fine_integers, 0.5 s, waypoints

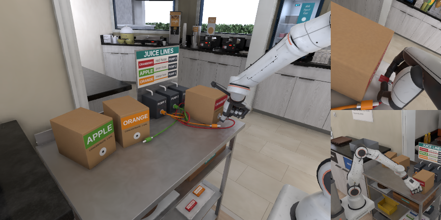R 531 -340 30, 25 1 -97, 2 -100 0, 4, tips 27 48 154, 26 82 156, 9 65 88, -14 62 79, -32 59 72. Base. Camera 172 521 504, 62 -66 -44, -72 -69 2
53113,-33952,2954,-31127,-256,-4006,450,2650,4760,15403,2555,8225,15642,910,6456,8800,-1406,6184,7881,-3160,5948,7158,0,0,0

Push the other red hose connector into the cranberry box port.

53781,-34022,2987,-31126,-277,-4033,0,2789,6640,14584,2905,6387,14634,915,6454,8811,-1421,6202,7870,-3085,5936,7170,-12,-1,-3
